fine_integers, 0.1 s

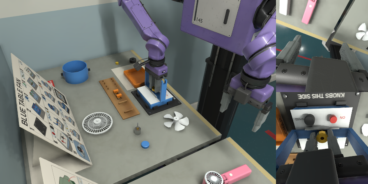R 370 -66 64, 0 0 -100, 7 100 0, 27. L 410 335 207, 0 0 -100, 0 -100 0, 94. Base. Camera 945 518 668, -50 -61 -61, -77 63 0
36992,-6561,6427,1025,31385,72,2671,41005,33454,20691,-31406,-51,45,9400,0,0,0

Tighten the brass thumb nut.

37006,-6560,6415,10564,29631,142,11,41006,33439,20681,-31406,-51,43,9400,-12,0,1
